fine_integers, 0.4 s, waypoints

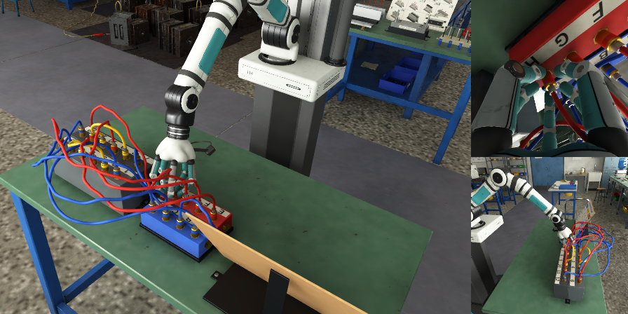R 759 83 82, 34 13 -93, 94 0 35, 31, tips 0 -22 146, 23 -8 147, 14 19 147, -14 20 147, -23 -8 146. Base. Camera 1390 678 798, -70 -44 -57, -57 82 6
75927,8294,8184,20537,21038,5091,3114,0,-2243,14597,2304,-764,14676,1433,1942,14658,-1400,1968,14674,-2323,-803,14637,0,0,0

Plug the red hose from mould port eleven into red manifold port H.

75872,8313,8749,20576,21050,5075,4076,0,-3162,14817,2583,-856,14698,1665,2544,14723,-1619,2233,14679,-2605,-857,14651,-9,-7,0
